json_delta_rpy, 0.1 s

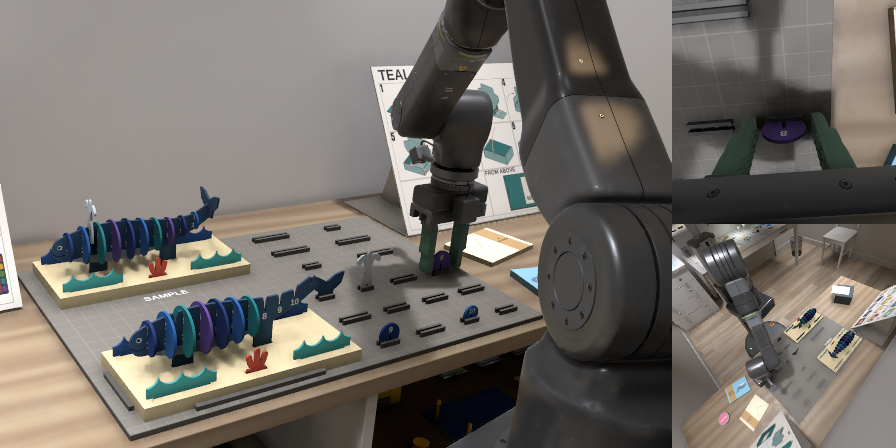R 499 -350 28, 0 0 -100, -15 -99 0, 48. Base. Camera -161 562 487, 65 -67 -35, -69 -72 9

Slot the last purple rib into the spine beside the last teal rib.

{"arm": {"grip": 0.28}}
